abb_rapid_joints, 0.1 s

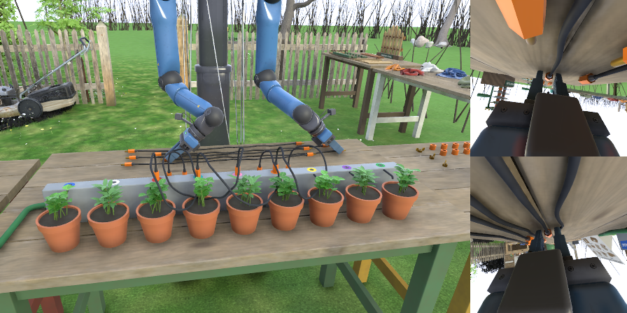R joints -29 -4 86 -42 -106 -63, 362 -225 19, -1 -74 -67, 100 -2 1, 24. L joints 13 -8 89 -49 -74 -94, 375 449 18, 2 75 -67, -100 3 0, 24. Torso joints 749. Base. Camera 1506 -200 518, -90 18 -40, 18 98 2
T_ROB_R: MoveAbsJ [-28.9,-3.6,85.7,-42.0,-105.6,-63.1], vmax, fine, tool0;
T_ROB_R: g_MoveTo 24.0;
T_ROB_L: MoveAbsJ [13.2,-7.6,89.5,-48.7,-73.6,-93.7], vmax, fine, tool0;
T_ROB_L: g_MoveTo 24.2;
Set_torso [749.1];
Set_base [0.0,0.0,0.0];

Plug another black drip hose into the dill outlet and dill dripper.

T_ROB_R: MoveAbsJ [-28.9,-3.6,85.6,-41.9,-105.5,-63.1], vmax, fine, tool0;
T_ROB_R: g_MoveTo 0.0;
T_ROB_L: MoveAbsJ [13.3,-7.5,89.1,-48.6,-73.3,-93.6], vmax, fine, tool0;
T_ROB_L: g_MoveTo 0.1;
Set_base [0.0,0.1,0.0];
